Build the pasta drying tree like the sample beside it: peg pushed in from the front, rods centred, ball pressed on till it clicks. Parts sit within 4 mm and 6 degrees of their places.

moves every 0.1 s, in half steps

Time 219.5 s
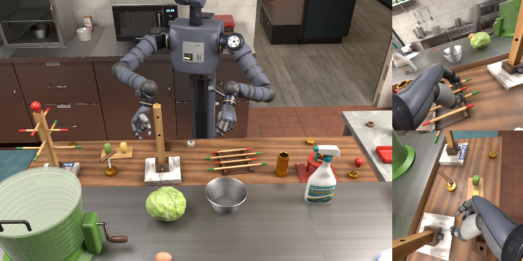C535 R426741598536569437412548503018t515523624i515570625m507543574r490540566l479539559e391707694 L514744600465590475486521597019t515470624i524436625m506437626r490460566l479461559e584740682

R431434529506502503500 L552520502497496481500
R429434529506502503500 L552520502495496481500
R429432529506502503500 L552520502495496481500e536486518
R429432529506502501500 L552520502497496481500
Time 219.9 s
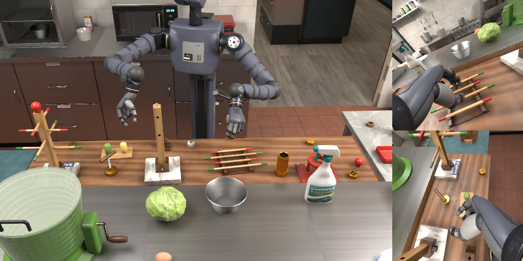C535 R412728604533572439412546506018t515523624i515570625m507543574r490540566l479539559e380700700 L525748600477593472486526596019t515470624i524436625m506437626r490460566l479461559e591738687

R431432529506502501500 L552520502497496483500
R431432529506502503500 L551520500497496483500
R429432529506504503500 L549522500497498483500
R431436527506504503500 L545526499496498485500
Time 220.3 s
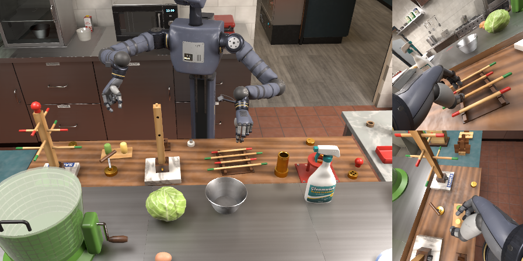C535 R394711612531575442411545511018t515523624i515570625m507543574r490540566l479539559e373692706 L538753600491594468488530594019t515470624i524436625m506437626r490460566l479461559e597735691

R439442525504502503500 L531528497498498489500
R448450522504502503500 L517526493499498494500
R461466514 L505522493
R479480507 L501514496
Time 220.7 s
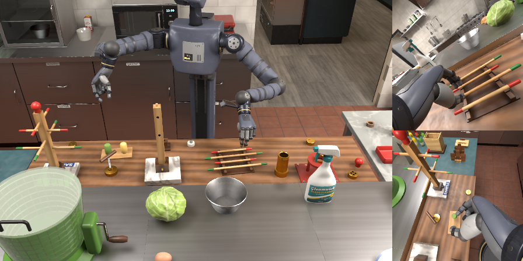C535 R384702616529577443411543512018t515523624i515570625m507543574r490540566l479539559e370687710 L542759598495594468488532594019t515470624i524436625m506437626r490460566l479461559e598736693

R491492503
R498498502 L500502500
L500500500
hold
R500500500
hold
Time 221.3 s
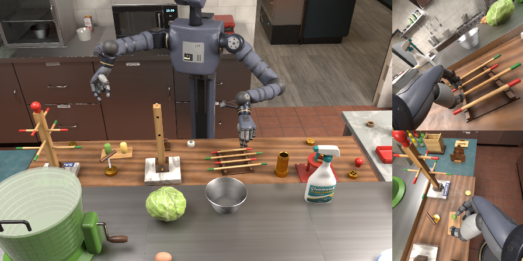C535 R383702616529577443411543513018t515523624i515570625m507543574r490540566l479539559e369686710 L542759598495594468488532594019t515470624i524436625m506437626r490460566l479461559e598736693

L499508496
L497522491498500498500
L498532489
L498536488
